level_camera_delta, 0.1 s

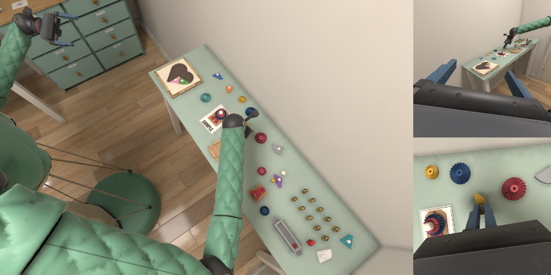R 173 894 417, 36 87 35, 70 0 -72, 11. L -601 668 788, 99 7 -12, -14 37 -92, 110. Base. Camera 936, -1 92 38, 100 1 0

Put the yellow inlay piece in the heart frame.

R481470520500498500495 L500500500500500500500 B500500500
